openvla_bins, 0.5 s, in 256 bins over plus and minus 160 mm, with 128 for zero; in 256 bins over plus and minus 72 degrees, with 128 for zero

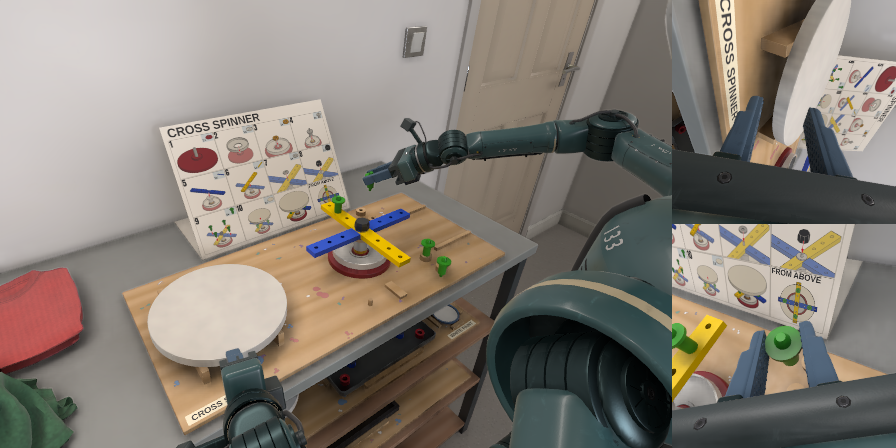R 85 -116 1023, -83 25 49, 33 -50 80, 28. L -146 217 615, -36 -9 93, -14 -98 -15, 38. Base. Camera 588, 3 -84 -54

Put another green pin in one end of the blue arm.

154 165 62 129 116 119 0 128 128 128 128 128 128 89 128 128 128
